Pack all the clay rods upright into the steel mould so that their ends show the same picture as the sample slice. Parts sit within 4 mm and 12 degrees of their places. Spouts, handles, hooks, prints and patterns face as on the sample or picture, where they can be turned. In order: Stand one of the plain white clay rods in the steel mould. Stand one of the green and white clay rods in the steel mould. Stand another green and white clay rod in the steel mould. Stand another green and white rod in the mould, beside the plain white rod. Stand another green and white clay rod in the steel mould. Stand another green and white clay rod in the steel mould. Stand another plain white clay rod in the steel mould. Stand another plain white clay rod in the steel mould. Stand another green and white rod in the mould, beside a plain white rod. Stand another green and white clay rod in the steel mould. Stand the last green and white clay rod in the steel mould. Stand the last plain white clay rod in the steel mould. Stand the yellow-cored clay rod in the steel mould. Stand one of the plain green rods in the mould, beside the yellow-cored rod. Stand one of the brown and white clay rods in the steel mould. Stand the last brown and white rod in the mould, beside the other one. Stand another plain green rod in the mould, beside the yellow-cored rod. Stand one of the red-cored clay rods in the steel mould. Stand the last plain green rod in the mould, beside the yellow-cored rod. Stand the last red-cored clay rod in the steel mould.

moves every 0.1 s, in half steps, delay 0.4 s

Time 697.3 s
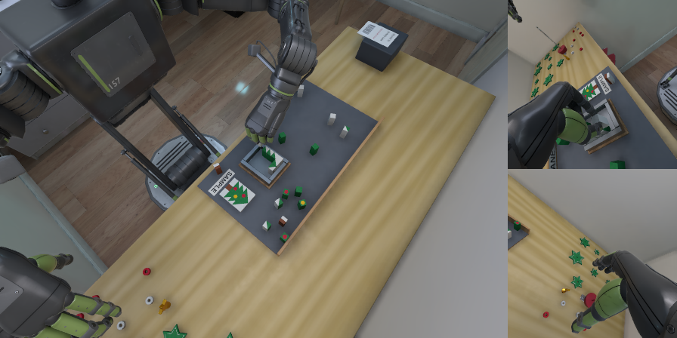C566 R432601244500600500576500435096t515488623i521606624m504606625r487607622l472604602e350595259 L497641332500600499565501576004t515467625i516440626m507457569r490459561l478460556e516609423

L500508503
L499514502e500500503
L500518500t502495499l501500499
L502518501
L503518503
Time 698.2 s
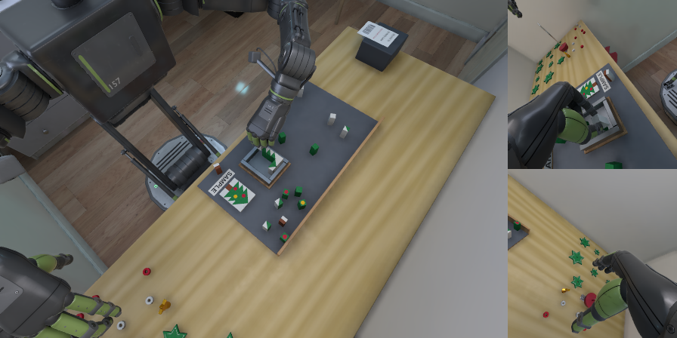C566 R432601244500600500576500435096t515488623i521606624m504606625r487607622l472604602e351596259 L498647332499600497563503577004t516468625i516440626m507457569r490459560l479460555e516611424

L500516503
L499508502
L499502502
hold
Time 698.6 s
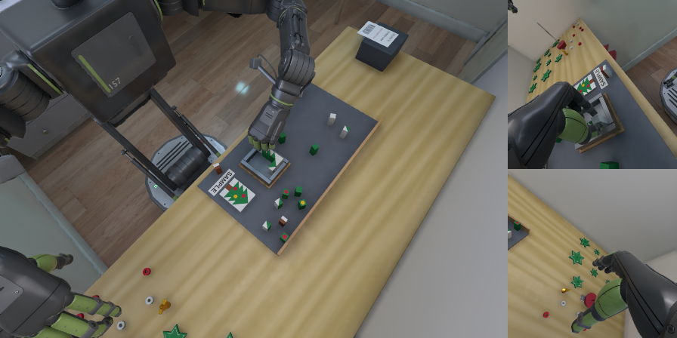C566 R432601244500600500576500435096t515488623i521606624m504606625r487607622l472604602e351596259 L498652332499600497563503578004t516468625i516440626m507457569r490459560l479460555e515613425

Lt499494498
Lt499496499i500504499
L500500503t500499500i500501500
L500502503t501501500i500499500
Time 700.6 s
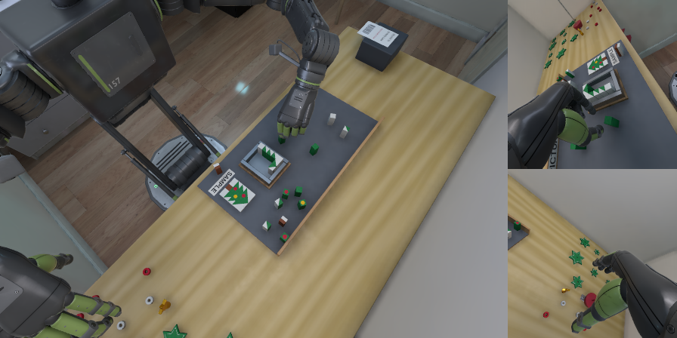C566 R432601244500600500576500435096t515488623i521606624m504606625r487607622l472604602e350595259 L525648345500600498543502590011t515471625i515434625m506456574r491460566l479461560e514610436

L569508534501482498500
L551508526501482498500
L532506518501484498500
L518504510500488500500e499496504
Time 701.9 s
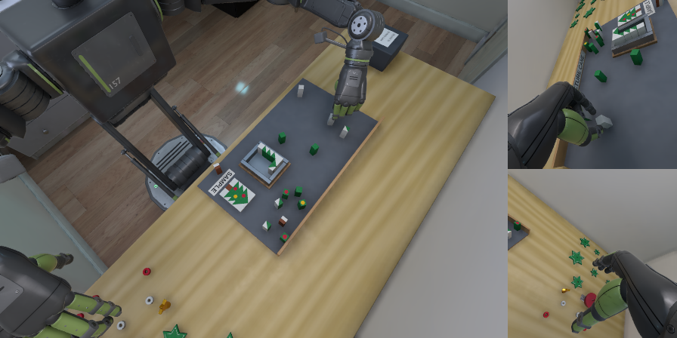C566 R432601244500600500576500435096t515488623i521606624m504606625r487607622l472604602e351596259 L553652358500600499520501598011t515471625i515435625m506456574r491460566l479461560e514609439

hold
hold
hold
hold
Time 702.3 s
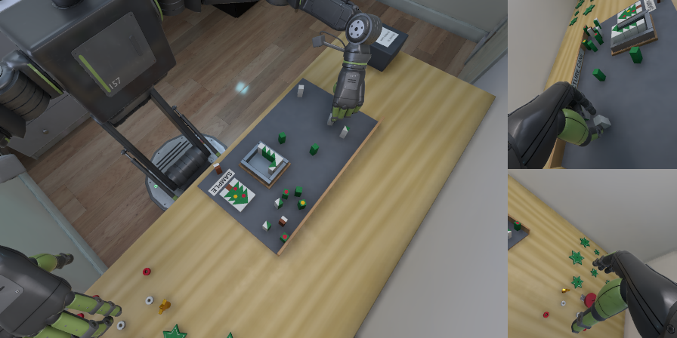C566 R432601244500600500576500435096t515488623i521606624m504606625r487607622l472604602e351596259 L553654357501600500520500598011t515471625i515435625m506456574r491460566l479461560e513610439

hold
L497496500
hold
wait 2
L499502502t500493499i501505500
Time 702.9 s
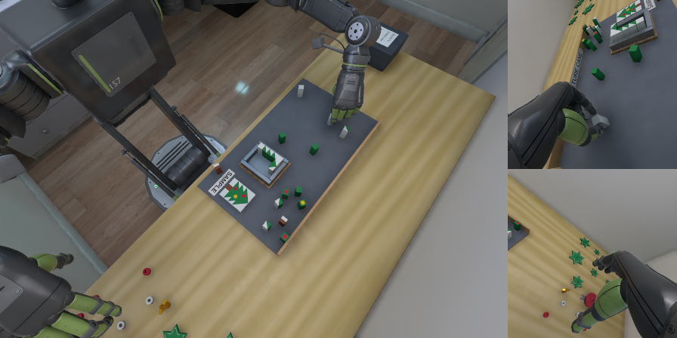C566 R432601244500600500576500435096t515488623i521606624m504606625r487607622l472604602e351596259 L552655357501600499520500598011t515471625i515435625m506456574r491460566l479461560e513611439

L500504503
Lt500494500i500505500
Lt500500499i500501500
L499496502t500497499i500504499m500500498r500500498l500500499
L500494500m500500497r500500497l501500497
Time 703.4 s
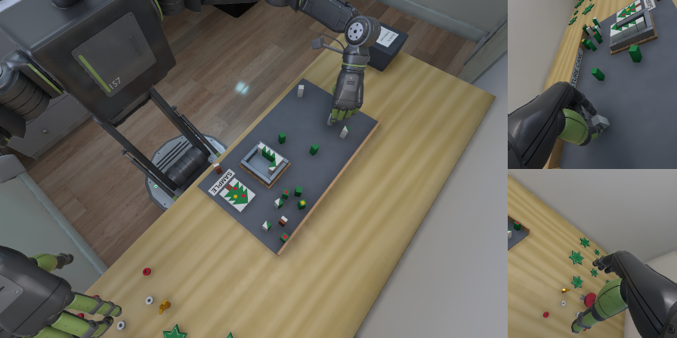C566 R432601244500600500576500435096t515488623i521606624m504606625r487607622l472604602e351596259 L552655357501600500520500598005t515467624i516438626m506456574r491460566l479461560e513611439

L500486500500496500500t500495499i500505499m500500497
L496478499500492500500m500500497r500500497l500500498
L485468493498484499500m500500497l500499498
L475460480498474499500r499499498
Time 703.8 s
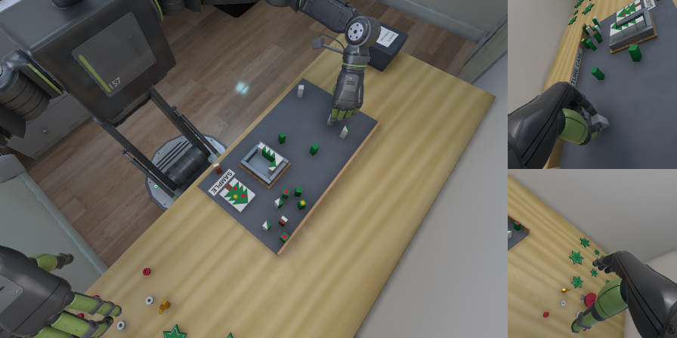C566 R432601244500600500576500435096t515488623i521606624m504606625r487607622l472604602e351596259 L553655357501600499520500598004t515467624i516439626m506456573r491460564l479461558e513611439

L456458465500466500500
L440460447502462501500
L425466434500460500500
L416472426500460500500e509482471
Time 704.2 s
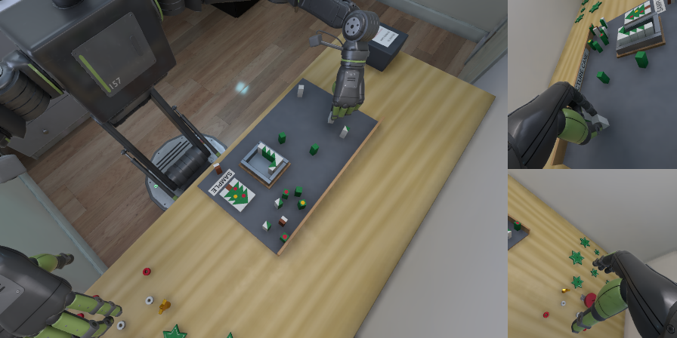C566 R432601244500600500576500435096t515488623i521606624m504606625r487607622l472604602e351596259 L550649355501600499508501600004t515467624i515440626m506456569r490460561l479460556e513608442

L413478424499460502500
L413480424499460502500
L411484423499458502500
L413490424499458502500
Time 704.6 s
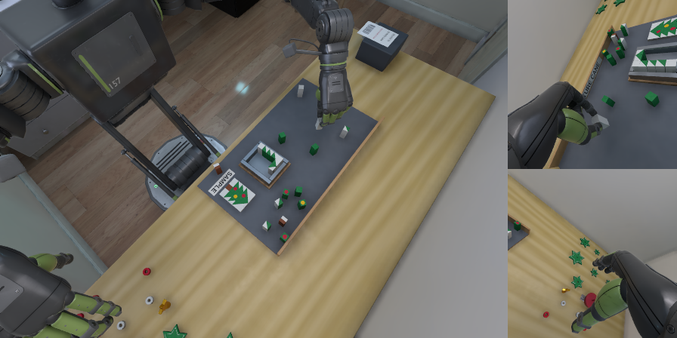C566 R432601244500600500576500435096t515488623i521606624m504606625r487607622l472604602e351596259 L533642340502600500476500597004t515467624i515440626m506456569r490459561l479460555e514605439

L420494430499460502500
L428496440500460500500
L443502453500462500500e488490407
L456504465497466500500
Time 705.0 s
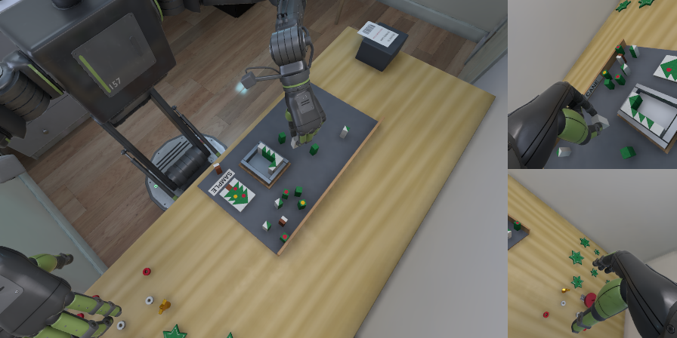C566 R432601244500600500576500435096t515488623i521606624m504606625r487607622l472604602e351596259 L514639323501600500448500585004t515467624i515440626m506456569r490459561l479460555e516603422

L473506479497474500500
L485510493500484500500
L496504499500492500500
hold
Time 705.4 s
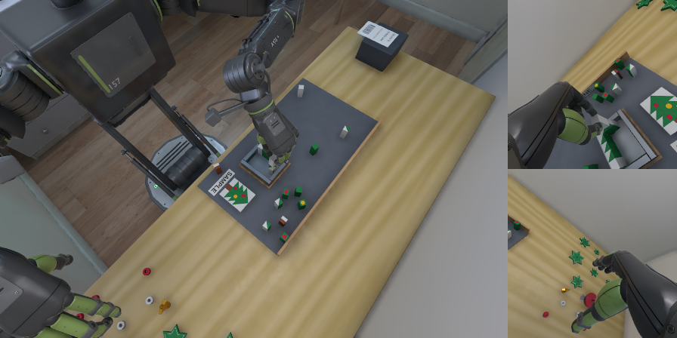C566 R431602244500600500576500435096t515488623i521606624m504606625r487607622l472604602e350595259 L503640313501600500427501569004t515467624i515440626m506456569r490459561l479460555e515602403

hold
hold
hold
hold
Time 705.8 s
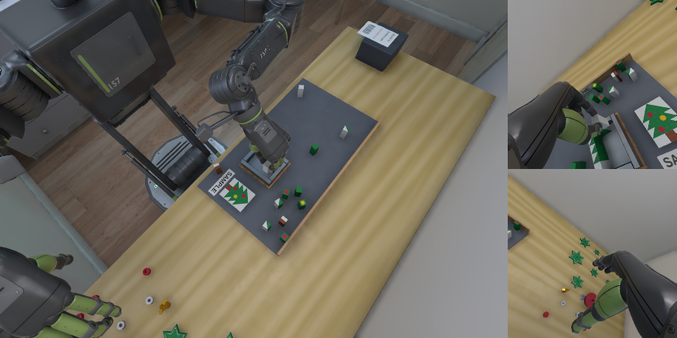C566 R432601244500600500576500435096t515488623i521606624m504606625r487607622l472604602e350595259 L502641312501600500424501564004t515467624i515440626m506456569r490459561l479460555e514603399

L500500506
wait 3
L499498502498498499500
L498500499495496496500
L497508500
L500516503498500499500
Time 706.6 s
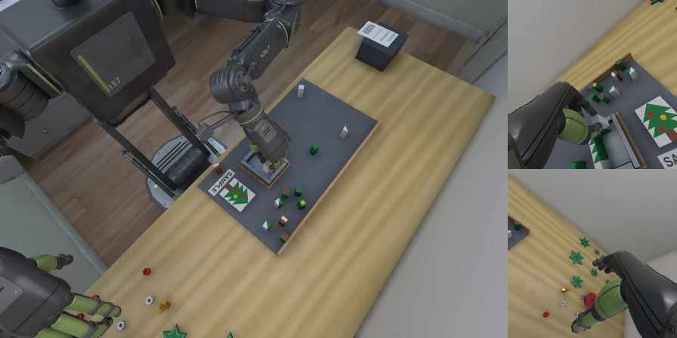C566 R432601244500600500576500435096t515488623i521606624m504606625r487607622l472604602e350595259 L502641312501600500423501564004t515467624i515440626m506456569r490459561l479460555e514603399

L502520504
L502520504
L502516504
L502516504
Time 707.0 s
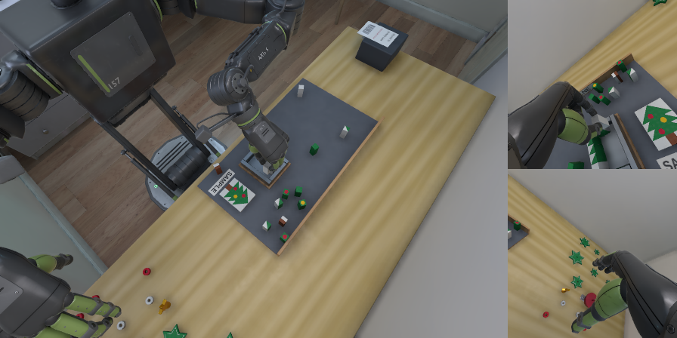C566 R431601244500600500576500435096t515488623i521606624m504606625r487607622l472604602e350595259 L502643312503600498423504563004t515467624i515440626m506456569r490459561l479460555e513604399

L502520504
L502522501
L502520501
L499516502
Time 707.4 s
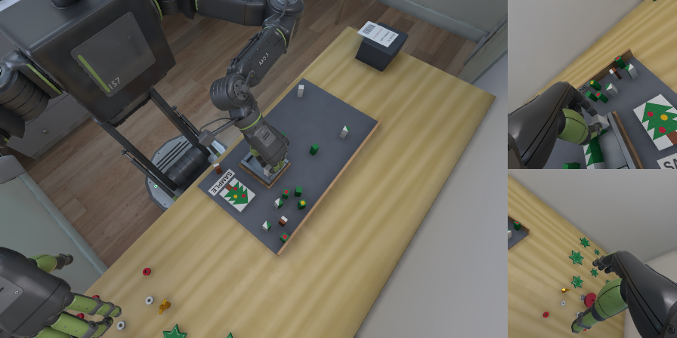C566 R432601244500600500576500435096t515488623i521606624m504606625r487607622l472604602e350595259 L502648312503600498423504563004t515467624i515440626m506456569r490459561l479460555e513607400

L500508503
hold
L500498503
hold
